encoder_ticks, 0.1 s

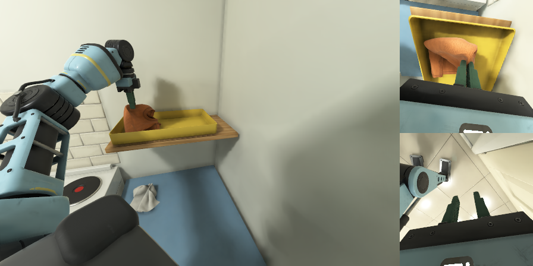R joints -13 37 -46 88 10 -47 29, 62 -284 550, 0 0 -100, 35 -94 0, 32. L joints 147 64 -114 56 90 -115 119, 393 640 1324, 6 8 -99, 73 68 10, 4. Torso joints 516. Base. Head 36 26. Camera 88 53 1473, 73 52 -44, 58 -81 0
1898,2468,1521,3044,2165,1510,2375,32,3721,2776,754,2680,3074,741,3403,4,516,0,0,2048,2453,2342

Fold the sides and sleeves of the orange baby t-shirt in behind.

1898,2468,1521,3044,2166,1511,2375,32,3728,2779,762,2707,3077,734,3412,2,516,0,0,2048,2452,2342
